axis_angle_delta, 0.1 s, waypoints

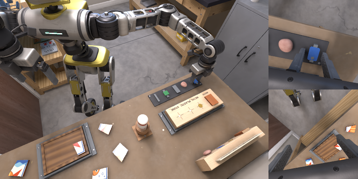R 340 31 243, 0 0 -100, 0 100 0, 110. L 117 669 24, 0 0 -100, -53 85 0, 40. Base. Camera 591 395 613, -54 -7 -84, -10 99 -1

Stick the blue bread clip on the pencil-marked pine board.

right position: 0.0 -0.1 0.0
left position: 0.0 0.0 0.0; rotation: -0.99 0.10 0.07 0.4; gripper: 2.0
base: 0.0 0.0 0.0
